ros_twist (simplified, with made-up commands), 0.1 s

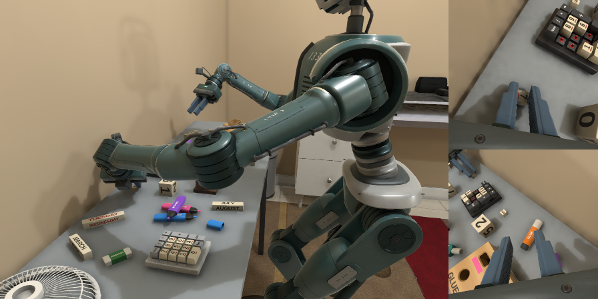R 535 -265 150, 43 63 -64, 82 -57 0, 29. L 601 131 23, 15 -69 -71, -97 -22 1, 15. Base. Camera 183 864 426, 19 -92 -35, -98 -20 0

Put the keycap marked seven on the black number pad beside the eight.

right_twist: {linear: {x: 0.000, y: 0.000, z: 0.000}, angular: {x: 0.00, y: 0.00, z: 0.00}}
right_gripper: {position: 0.029}
left_twist: {linear: {x: -0.022, y: 0.004, z: 0.068}, angular: {x: 0.00, y: 0.00, z: 0.00}}
left_gripper: {position: 0.010}
cmd_vel: {linear: {x: 0.000, y: 0.000}, angular: {z: 0.00}}
